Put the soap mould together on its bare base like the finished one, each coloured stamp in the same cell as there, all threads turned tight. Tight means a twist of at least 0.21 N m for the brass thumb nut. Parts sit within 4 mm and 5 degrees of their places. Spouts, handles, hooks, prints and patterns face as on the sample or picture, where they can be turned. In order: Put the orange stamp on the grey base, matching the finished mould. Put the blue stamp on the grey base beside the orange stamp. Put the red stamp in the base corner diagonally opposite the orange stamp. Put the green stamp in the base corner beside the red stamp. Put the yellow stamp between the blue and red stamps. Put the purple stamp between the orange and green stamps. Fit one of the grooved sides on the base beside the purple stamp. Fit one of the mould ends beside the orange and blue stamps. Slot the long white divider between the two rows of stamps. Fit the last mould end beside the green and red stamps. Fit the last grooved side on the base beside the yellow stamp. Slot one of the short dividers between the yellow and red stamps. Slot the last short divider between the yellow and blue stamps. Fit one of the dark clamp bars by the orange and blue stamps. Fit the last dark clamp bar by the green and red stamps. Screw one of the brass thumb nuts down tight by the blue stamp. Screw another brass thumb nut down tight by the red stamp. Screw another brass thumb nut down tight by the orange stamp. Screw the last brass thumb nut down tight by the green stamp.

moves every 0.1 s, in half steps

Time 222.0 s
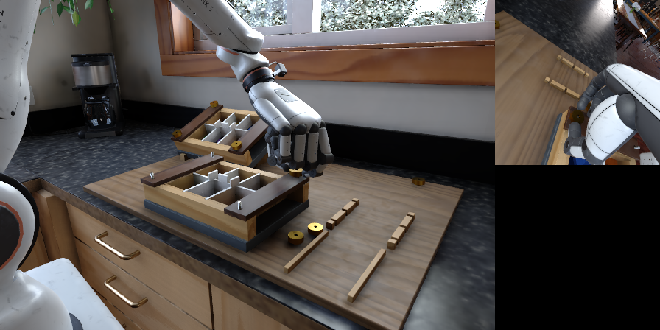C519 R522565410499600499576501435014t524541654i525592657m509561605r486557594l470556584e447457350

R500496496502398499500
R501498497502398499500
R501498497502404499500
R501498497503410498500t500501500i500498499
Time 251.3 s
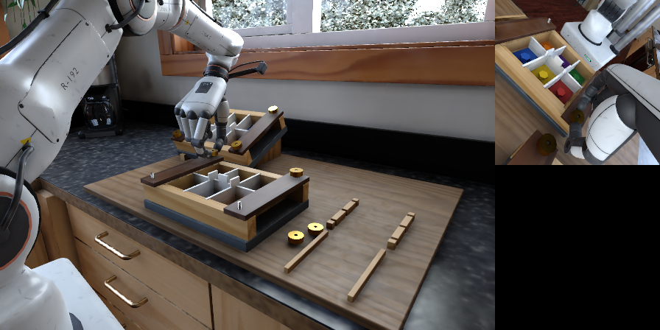C519 R475565449500600499458499409014t523541654i525592657m509562592r486558582l469559574e451483385

R498498497500462500500m500500509r500499509l501497505
R500498496500436500500m500500509l500499504
R500498496500416500500m500500506
R499498494499408498500m500500504r500500503l500500502
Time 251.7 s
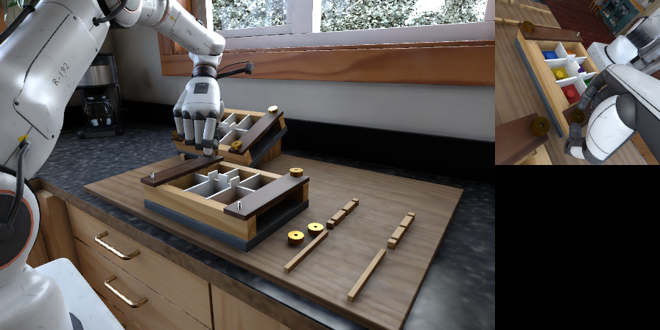C519 R475565449499600500501500400015t524541654i525592657m509561603r486557591l469557579e445479384

R499496494501404497500t501500501r500500503l501500502
R501496494501406497500l501500502
R501496494499406498500m500500501l500500502
R502496496499406498500l500500502
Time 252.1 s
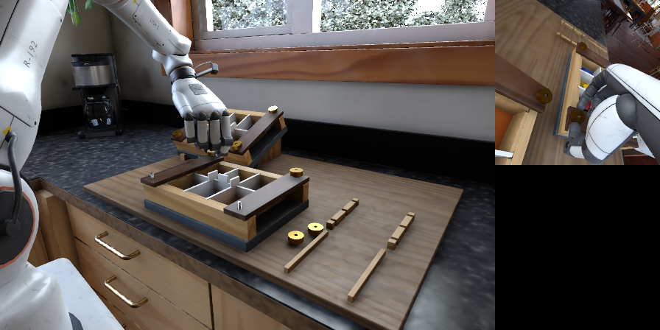C519 R475565448499600499566500425015t524541655i525592657m509561605r486557594l469557581e436467373

R502496496502408499500l500500502
R501496494502408499500
R501496494502406499500l501499501
R501496497502408499500
